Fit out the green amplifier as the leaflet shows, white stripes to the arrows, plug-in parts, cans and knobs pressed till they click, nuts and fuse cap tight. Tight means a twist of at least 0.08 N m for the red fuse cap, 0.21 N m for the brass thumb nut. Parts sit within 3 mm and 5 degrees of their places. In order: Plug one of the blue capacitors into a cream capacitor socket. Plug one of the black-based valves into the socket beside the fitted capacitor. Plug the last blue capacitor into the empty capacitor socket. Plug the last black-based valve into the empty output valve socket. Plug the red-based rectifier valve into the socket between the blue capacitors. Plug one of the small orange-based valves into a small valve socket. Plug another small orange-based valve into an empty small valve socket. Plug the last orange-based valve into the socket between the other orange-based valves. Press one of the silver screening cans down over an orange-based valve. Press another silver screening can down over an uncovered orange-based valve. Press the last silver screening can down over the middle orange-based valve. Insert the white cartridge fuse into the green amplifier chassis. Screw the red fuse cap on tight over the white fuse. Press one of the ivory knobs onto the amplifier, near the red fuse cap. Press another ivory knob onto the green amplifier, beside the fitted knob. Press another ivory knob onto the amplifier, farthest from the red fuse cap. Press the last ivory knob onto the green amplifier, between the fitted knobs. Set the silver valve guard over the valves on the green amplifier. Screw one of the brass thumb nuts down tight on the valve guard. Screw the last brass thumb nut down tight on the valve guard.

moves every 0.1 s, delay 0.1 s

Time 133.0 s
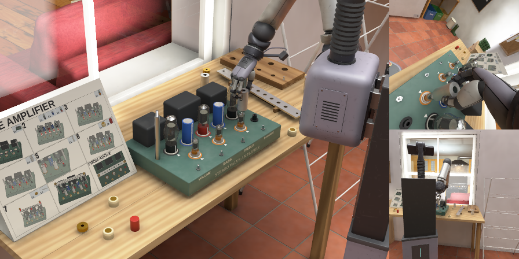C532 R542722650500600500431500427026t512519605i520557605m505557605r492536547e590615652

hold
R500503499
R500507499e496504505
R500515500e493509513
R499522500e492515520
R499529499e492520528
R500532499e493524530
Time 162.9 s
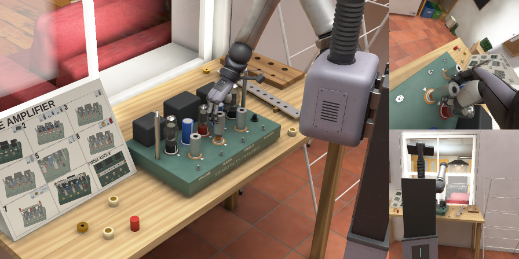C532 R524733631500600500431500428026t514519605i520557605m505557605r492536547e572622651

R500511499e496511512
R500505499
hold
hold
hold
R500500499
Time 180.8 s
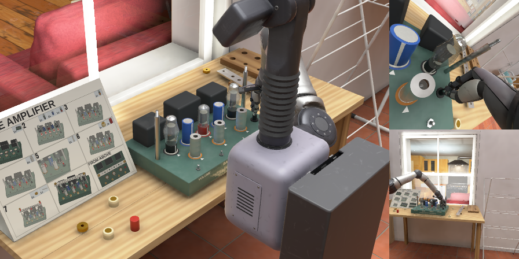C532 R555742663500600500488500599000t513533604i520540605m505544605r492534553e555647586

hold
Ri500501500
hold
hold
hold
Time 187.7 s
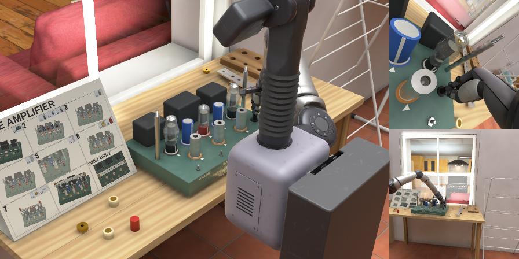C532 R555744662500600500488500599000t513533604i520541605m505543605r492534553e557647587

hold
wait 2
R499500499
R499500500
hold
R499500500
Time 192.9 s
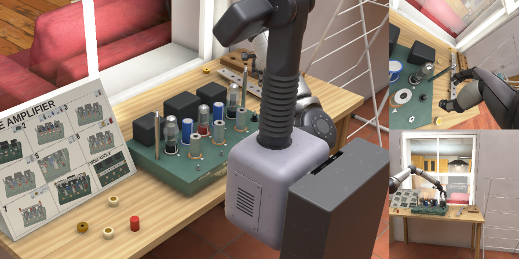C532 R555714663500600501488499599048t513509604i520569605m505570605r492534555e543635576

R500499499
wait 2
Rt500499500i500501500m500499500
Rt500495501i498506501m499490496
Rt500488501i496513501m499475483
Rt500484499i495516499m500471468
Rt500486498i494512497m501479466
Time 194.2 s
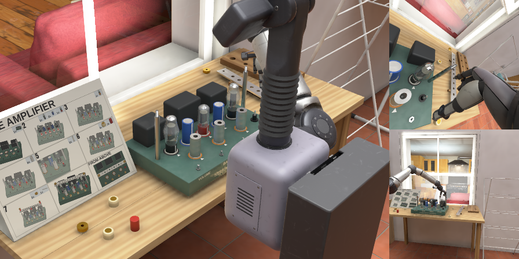C532 R555714663500600501488499599059t513490603i513586605m505536564r492534555e543635576

Rm500500499
hold
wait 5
R498499497500499500500t500512501i500492501
R494499492500497500500t500517501i500488501
R486499481500491500500t500515501i500488501
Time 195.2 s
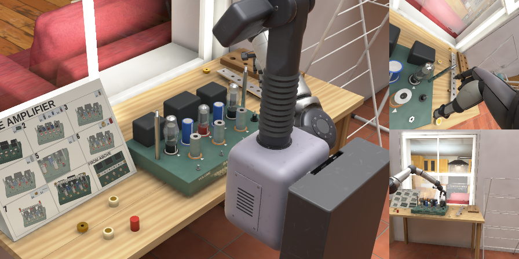C532 R554714662500600501487500599047t513499604i513580606m505537562r492534555e543635576

R477498469500484500500t500506500i500493499
R466498454500477500500t500503500i500499500e518469479
R458499443500471500500t500505500i500501500m500500499r500500499e523467476
R452502436500467500500t500503500i500498500m500500499r499500500
R449507433499465500500i500498499m500500501
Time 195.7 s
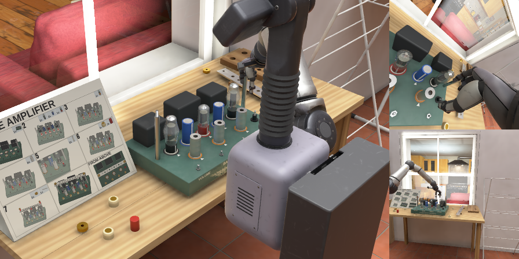C532 R541715645500600501457499590034t513509605i513574606m505537562r492534555e551623567

R448514431499464500500i500498500m500500501r500500501
R448520431499464500500i500501500e537495499
R448525431500464500500t500502500i500499500m500500499r500500499e539504509
R448527431500464500500t499500500i500498500m500500499r501500500e538515519
R448529431499464500500t500502500i500499500r500500499e538527529
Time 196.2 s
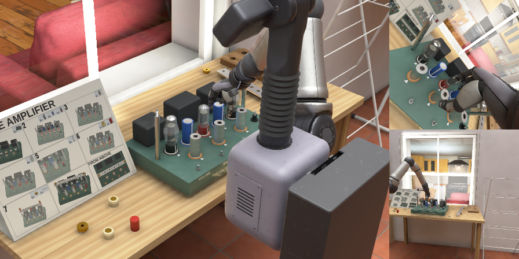C532 R520723617501600501419500559032t513510604i513572605m505537562r492534555e566621567

R448528431499464500500i500499500m500500499e532538535
R448528431500464501500i500498500m500500501r499500500e516541537
R448528431500464501500m500500499e495539533
R448529431500464501500t500498500m500500501r500500501e473534528
R448529432500465501500e455529521
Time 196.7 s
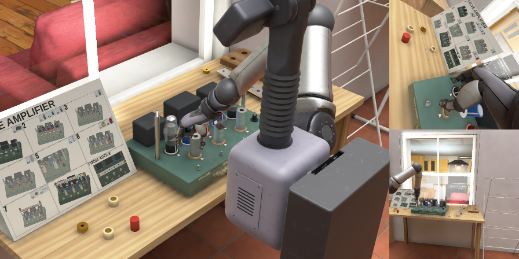C532 R499734590501600501401500512030t513511604i513570606m505537562r491534555e571636581

R448529432499465500500e440524512
R448530431499465500500e428520503
R449530431499465500500e419517490
R450530432499466501500
R455529439499469501500
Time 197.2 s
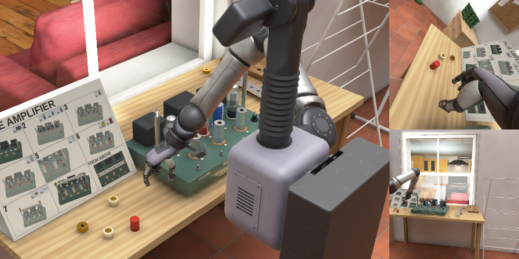C532 R480745566500600501405501468032t513509604i513570606m505537563r491534556e549642583

R463526448499474500500
R474519463499482500500
R485512477499489500500
R493505488
hold
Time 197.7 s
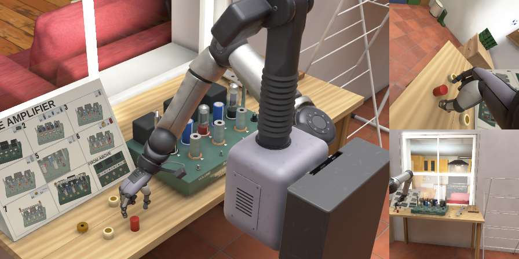C532 R467754549500600500419500441032t513509604i513570606m505537563r491534556e524647573

hold
R500500499
hold
hold
hold
hold
hold
R500500500
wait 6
R500504498t500505500i500496500
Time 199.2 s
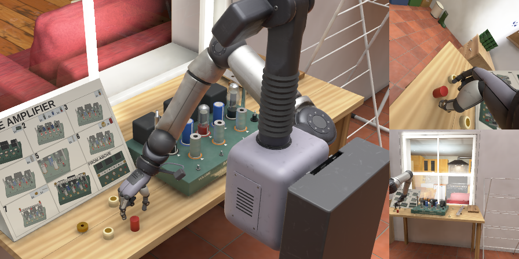C532 R467754549500600500419500441032t513509604i513570606m505537563r491534556e523648572

R500509497
R500514497501499500500t500505500i500495500
R500517498t500504500i500495500
R500515499t500504500i500495500
R500511499500500500500t500504500i500494500
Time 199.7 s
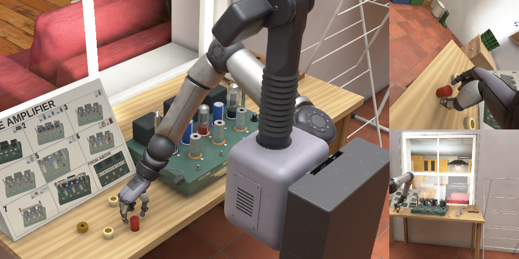C532 R467759548500600500420500440021t513516605i513562606m505537563r491534556e523654574

Rt500504500i500494500
Rt500504500i500494500
Rt500504500i500494500
R500500499t500504500i500494500
Rt499505500i500494500
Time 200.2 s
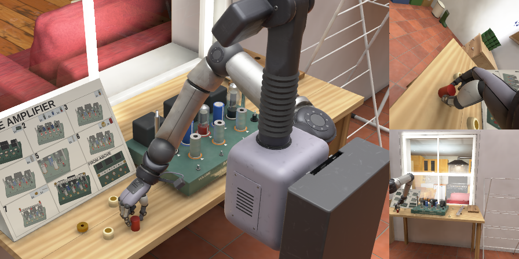C532 R467761548500600500420500440013t513521605i513555606m505537563r491534556e523655575

Rt500503499i500495498
Rt500508498i501492497m500500498r500500498
Rt501512497i502488496m500500497
Ri502489497r500500497
Rt501513497i502489497m500500497
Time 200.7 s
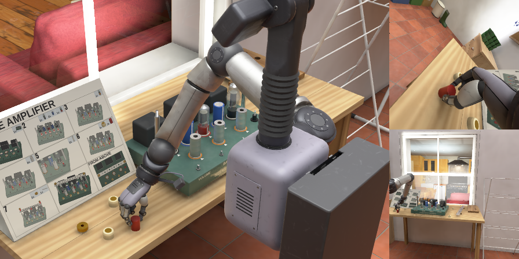C532 R467761548500600500420500440011t513521605i513553605m505537560r491534554e523655575

Rr500500498
Rm500500497r500500498
R500498499
R500496499i501488496m500500497r500500498
R500491499
R500486499m500500498r500501498
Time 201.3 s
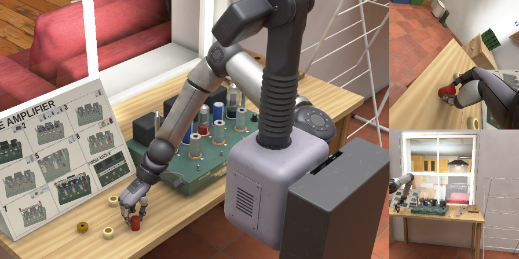C532 R467760548500600500420500440011t513522605i513553605m505537556r491534550e523654575

R500483499m500500498r500501498
R500485499
R500490498
R500495499m500501499r500501499
hold
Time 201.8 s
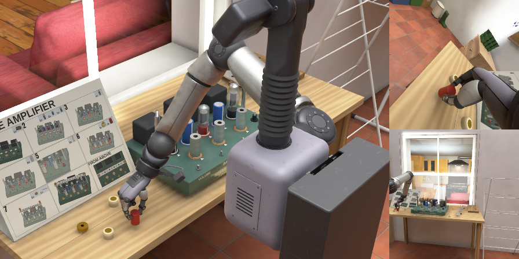C532 R467755548500600500420500440011t513522605i513553605m505537553r491535548e523649573

hold
B501499500
R500499499 B506493500
B516481501
B525471501
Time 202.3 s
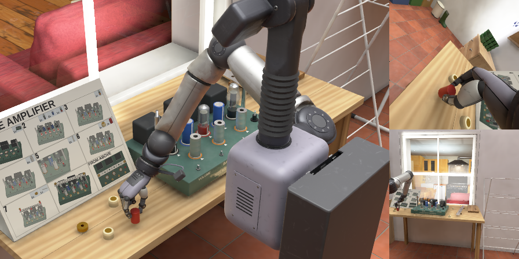C532 R467755551500600501420501440011t513522605i513553605m505538553r491536547e523649577

B528467501
B525471501
B516481501
hold
hold
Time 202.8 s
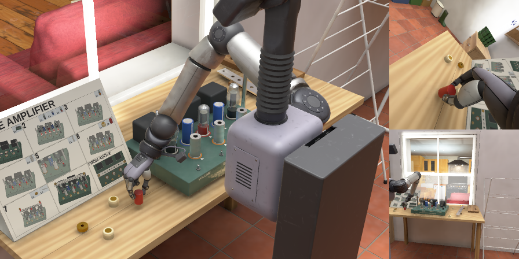C532 R467755569500600500420500440011t513522605i513553605m505538553r491536547e524649592

hold
hold
hold
hold
hold
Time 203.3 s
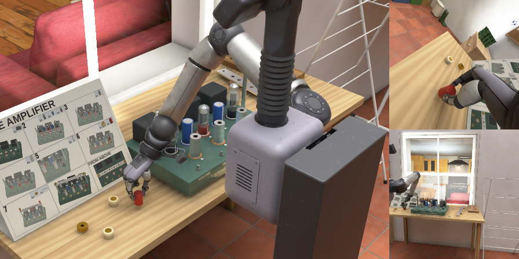C532 R467755568500600500420500440011t513522605i513553605m505538553r491536547e524649592

hold
R502496501500501500500
R506490506500503500500
R517477518500507500500
R529463530500511500500
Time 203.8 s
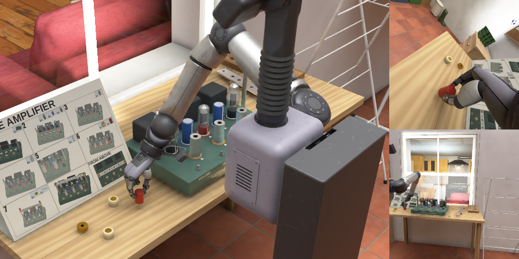C532 R469752569500600500418500442011t513522605i513553605m505538553r491536547e527647593

R542451544500516500500
R551444554500520500500e560444491
R557442560500523500500e560443480
R559444562500524500500e555448471
R560456563500525500500e548461474
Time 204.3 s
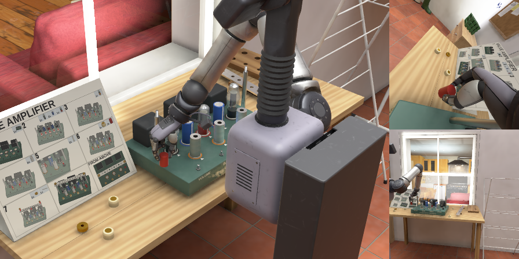C532 R489731591499600501406500466011t513522605i513553605m505538553r491536547e550626590

R560469564500525499500
R560483565500525499500
R560492566500524499500
R560497566500524499500e525502504
R561499566500524499500e520505506
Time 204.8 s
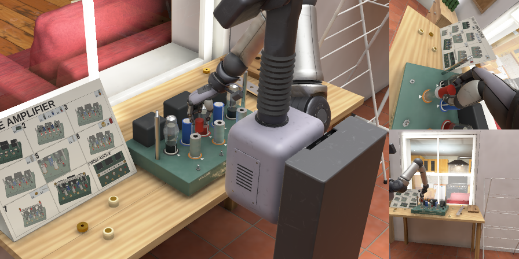C532 R513723617499600500400499500011t513522605i513553605m505538553r491536547e565621586

R561499566500525499500e515507508
R560499566501525499500e513510510
R560499566501525499500e511512513
R560500565501524499500e509515516
R557504562501523500500e509520520
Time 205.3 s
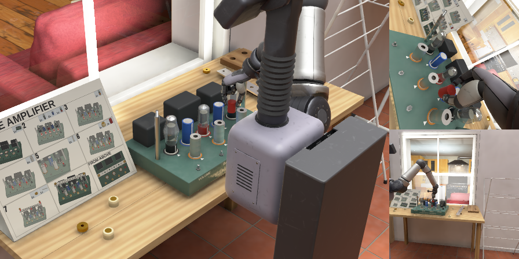C532 R538723644500600500406500534011t513522605i513553605m505538553r491536547e571625591

R553511557501521500500
R542522545501517499500
R530529531500512499500
R517528517500507499500
R507521508
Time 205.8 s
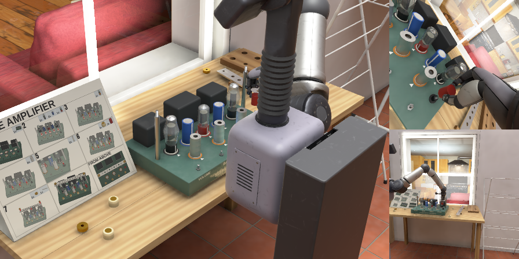C532 R555732662500600499416500554011t513522605i513553605m505538553r491536547e575635599

R502511502
R500504500501501500500
hold
hold
hold
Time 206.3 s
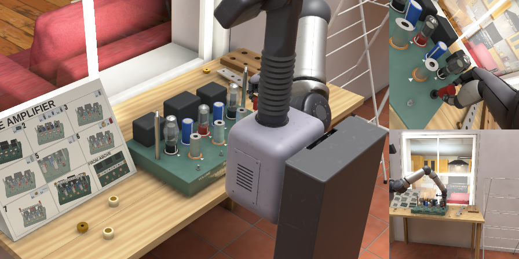C532 R555735663500600500417500556011t513522605i513553605m505538553r491536547e576637601

hold
hold
R499499498
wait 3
R499499499
hold
hold
R498501500
R496504502
R496509502
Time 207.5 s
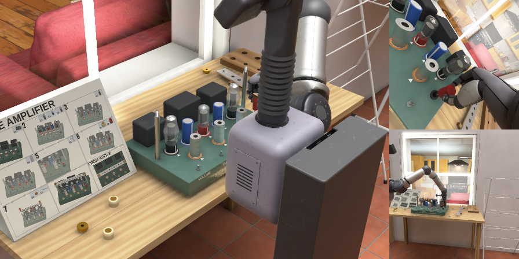C532 R554735663500600500417500556011t513522605i513553605m505538553r491536547e576638601

R498514501
R499515500
R500512499
R500507499
hold
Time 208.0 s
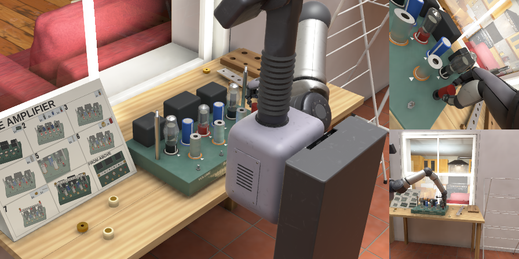C532 R554740663500600500417500556011t513522605i513553605m505538553r491536547e577641603

R499500499
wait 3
R500498499
R500499499
R500501499
R499504499
R499505499
R499504499
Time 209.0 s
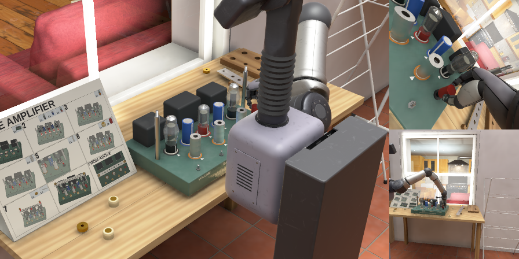C532 R554741663500600500417500556011t513522605i513553605m505538553r491536547e578642603

R500503499
R500503499
R500503499
hold
R499501499
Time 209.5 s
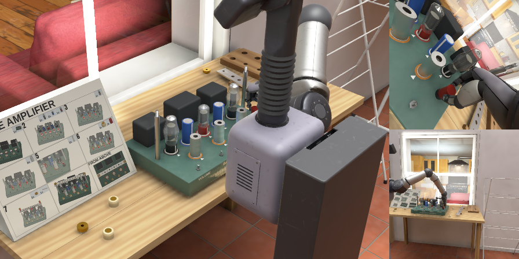C532 R554743663500600500417500556011t513522605i513553605m505538553r491536547e578643604

R499502499t503512497i502489497
hold
hold
hold
R499501499500507500500
R499501499500520500500
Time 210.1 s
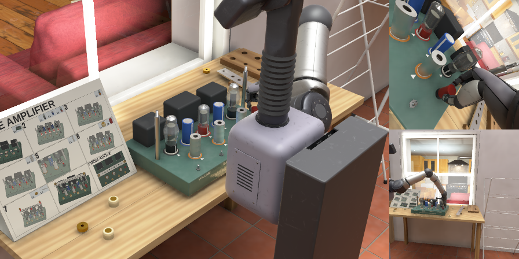C532 R554743664500600500418500557011t513522605i513553606m505538553r491536547e579644604

R499501500501537501500
R500501498500553500500
R499501497499561500500
R498501496498563500500t500513496i501491497
R497500498499552501500
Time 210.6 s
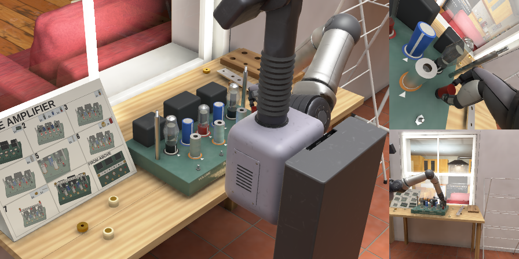C532 R555744664500600500462500593011t514522604i513553606m505538553r491536547e597648600

R497499499501533500500
R497499499501516500500
hold
hold
hold
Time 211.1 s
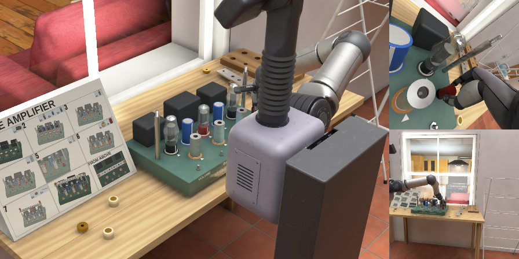C532 R554743664500600500499500600011t512522604i513553606m505538553r491536547e604659600

R504496494500495500500t503509498i502491497e494480497
R509493489500491500500t501503499i500497499e492466492
R513493486500487500500t500499500i500501500e491461490
R514494484500486500500t498496500i499500499e492467490
R510496482500486500500t498494500i500499499e492473492
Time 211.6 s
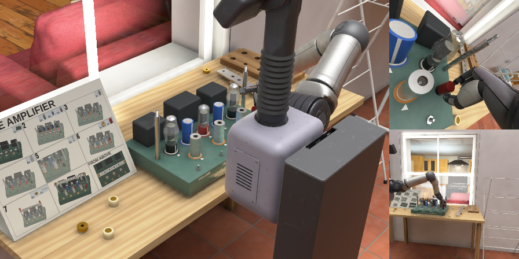C532 R557742661500600501487499599015t512523603i512561606m505538553r491536547e602649597

R505497481500486500500t499494500i501498499e491478493
R498499481499486500500t500488501i501507499m500499504r500499504e492484495
R492499482499485500500t501491501i502507499m500500505r500498505e494489496
R487499486499485500500i502506499m500500505r500498505e496492498
R483499491500484501500i503502500m500500505r500499504
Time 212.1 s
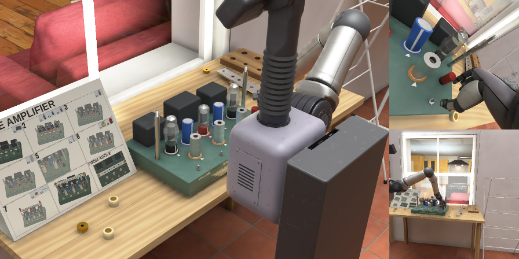C532 R560742655501600501472500596030t512511604i511570605m505537557r491534551e600643595

R479499497500483501500i504502500m500499504r500500503
R481499504500483500500m500499503
R491501511500484499500i502509501
R501501512499485500500i500504500m500500501r500500501
R507499511500485500500i498499500
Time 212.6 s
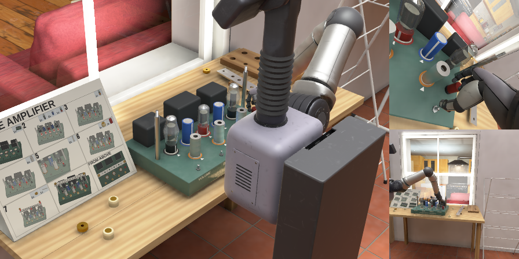C532 R554742656500600500451500587032t512510604i515572605m505536562r491534555e597642596

R510498511500485500500i498497500
R512499511500486500500
R516499511500486500500i498496500
R517500508500486500500i498495500
R517500503500486500500i498493500
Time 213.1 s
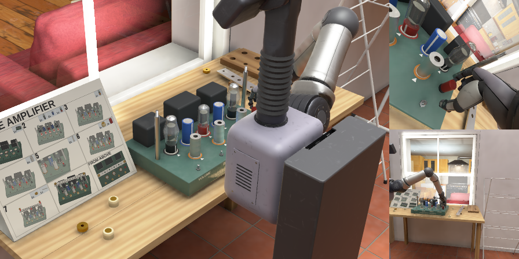C532 R559742661500600500433500574033t512510604i512573605m505537562r491534555e595643598

R513500497500486500500i499492500
R510499491500486500500i500492500
R505499488500486500500i501493500
R500499485500486500500i502494500e504500498
R493500484e501499499
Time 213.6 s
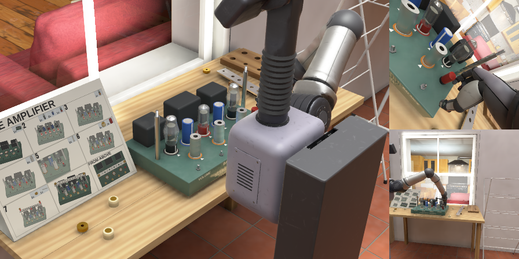C532 R564742660500600500421500561029t512510604i511566605m505537562r491534555e597644598

R487500486500494500500i502500500e498498500
R484500492i501503501
R483500499i501505501
R487500504i500507501
R490500508i500508500
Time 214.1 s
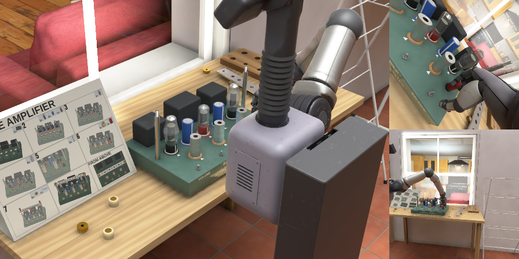C532 R558742656500600500417500555027t512510604i514563606m505537562r491534555e596644598

R496500511i499508500
R501500514i499508500
R506499515
R511499514i498502499
R513499510
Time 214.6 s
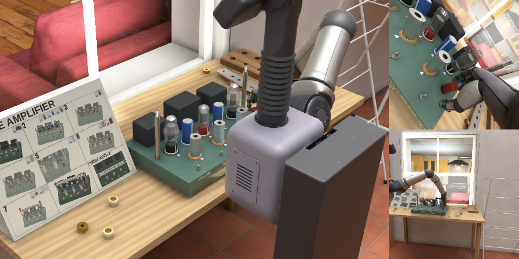C532 R558742660500600500416500555033t512510604i514574606m505537562r491534555e594645600

R513499504i498496499
R511499496i499495500
R509499490i499494500
R505500485i500494501
R500500481i501492501e505493494
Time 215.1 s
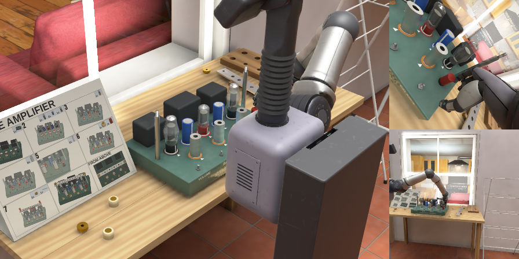C532 R563742661500600500417500556033t512510604i510574605m505537562r491534555e596645599

R493500481i502491501e500493496
R486500481i503492500e496494498
R480500487
R481500497i501503500
R486501504i500505500
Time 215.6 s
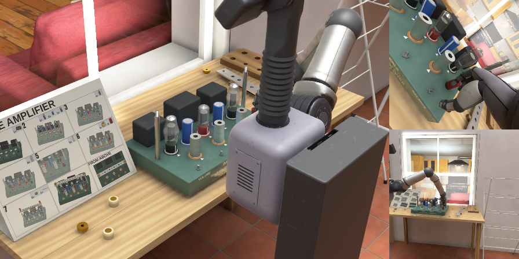C532 R560742656500600500417500556027t512510604i513562605m505537562r491534555e596643598

R492500508i500506500
R497499511i500507501
R501499514i499507501
R506499515i498507500
R511500515i498504500
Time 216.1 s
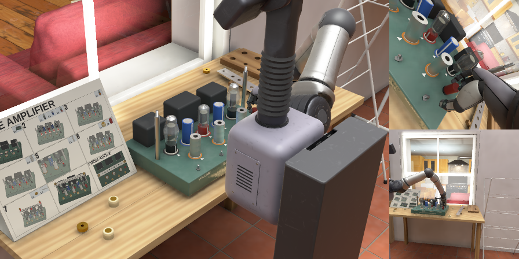C532 R557742660500600500417500555032t512510604i514572606m505537562r491534555e592645600

R514500510i498500500
R514500504i498497500
R511499496i499495500
R509499490i499494500
R505499485i500494500
